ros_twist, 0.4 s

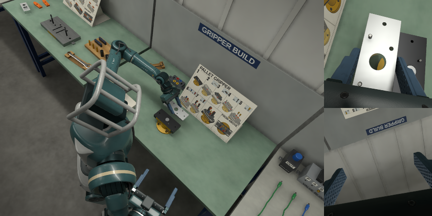R 216 -277 423, 67 74 -7, -73 67 8, 110. L 451 222 120, 39 -53 -75, -83 -56 -3, 57. Base. Camera 78 -508 1253, 21 54 -82, 97 -20 11

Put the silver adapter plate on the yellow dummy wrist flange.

right_twist: {linear: {x: 0.000, y: 0.000, z: 0.000}, angular: {x: 0.00, y: 0.00, z: 0.00}}
right_gripper: {position: 0.110}
left_twist: {linear: {x: -0.028, y: -0.019, z: -0.004}, angular: {x: -0.03, y: 0.03, z: 0.00}}
left_gripper: {position: 0.045}
cmd_vel: {linear: {x: 0.000, y: 0.000}, angular: {z: 0.000}}
